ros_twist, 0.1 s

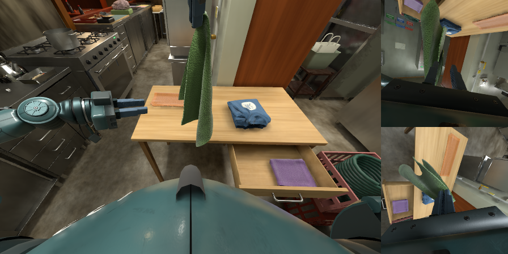R 446 -10 1299, 57 0 -82, 75 42 52, 3. L 410 150 1096, 45 -86 -26, 89 46 2, 30. Base. Head 0 49. Camera 107 0 1346, 66 0 -75, 0 -100 0

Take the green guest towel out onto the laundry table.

right_twist: {linear: {x: 0.000, y: 0.000, z: 0.000}, angular: {x: 0.00, y: 0.00, z: 0.00}}
right_gripper: {position: 0.002}
left_twist: {linear: {x: 0.034, y: -0.108, z: 0.007}, angular: {x: -0.19, y: -0.01, z: 0.15}}
left_gripper: {position: 0.028}
cmd_vel: {linear: {x: 0.000, y: 0.000}, angular: {z: 0.00}}
head: {pan: 0.00, tilt: 0.00}
